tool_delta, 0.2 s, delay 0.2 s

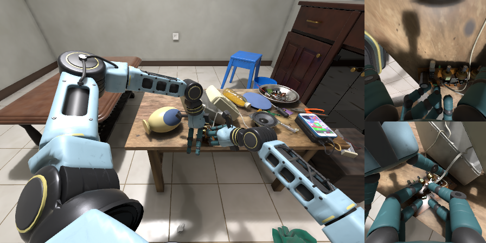R 126 441 442, -40 61 69, 86 0 50, 10, tips 19 -13 131, 19 13 131, -19 13 131, -19 -13 131. L 84 462 438, 25 96 -11, 43 -1 90, 112, tips 18 97 110, 19 -94 114, -19 -95 113, -19 94 113. Camera 473, 0 64 76, 100 0 0

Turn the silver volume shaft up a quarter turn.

R492500506500499500501t500500500i500500500m500501501r500495502 L500494501502500499500t500497503i500500500m500500500r500500500
